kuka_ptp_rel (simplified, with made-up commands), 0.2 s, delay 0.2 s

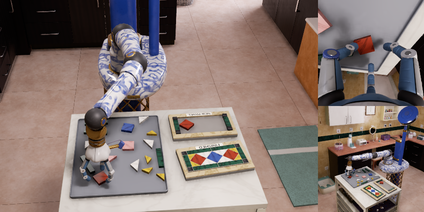R joints -14 79 -69 51 71 75 -23, 706 -101 867, 10 -2 -99, 98 -19 10, 67, tips 0 -42 147, 36 21 147, -36 21 147. Torso joints 547. Base. Camera 1767 32 2001, -79 6 -61, 7 100 1

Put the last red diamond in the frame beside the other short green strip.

PTP_REL {A1 0.09, A2 0.21, A3 0.20, A4 -0.16, A5 -0.23, A6 0.42, A7 0.10}
GRIP(67.7)
